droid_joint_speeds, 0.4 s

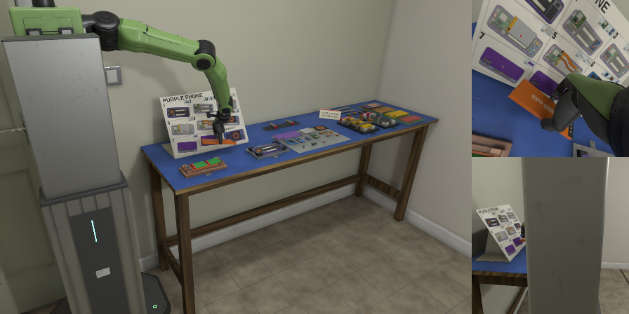R joints -56 70 65 19 76, 169 -633 76, -9 -2 -100, 98 -15 -9, 26, tips 15 19 124, 15 74 125, 7 46 63, -10 43 56. Torso joints 878. Base. Camera -1207 24 722, 79 -43 -44, -48 -88 1

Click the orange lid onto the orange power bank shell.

[-0.01, 0.00, -0.01, 0.02, 0.00, 0.88, 0.004, 0.000, 0.002, 0.000, 0.000, 0.000, 0.000, 0.000, 0.000, 0.000, 0.000, 0.000, 0.101, 0.000, 0.000, 0.000]
